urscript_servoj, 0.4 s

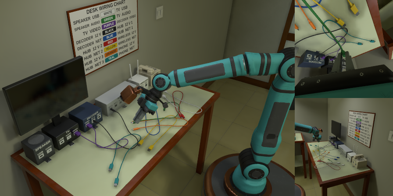R joints 13 -7 115 28 43 -47, 686 -69 151, 57 20 -80, -32 95 0, 11. Base. Camera 723 928 915, -8 -84 -54, -100 9 0
servoj([0.2221, -0.1210, 2.0008, 0.4815, 0.7534, -0.8213])
rq_move(231)
set_base([0.000, 0.000, 0.0000])

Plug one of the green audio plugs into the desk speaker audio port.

servoj([0.0166, -0.0049, 1.8755, 0.2016, 0.6355, -0.3147])
rq_move(255)
set_base([0.000, 0.000, -0.0001])
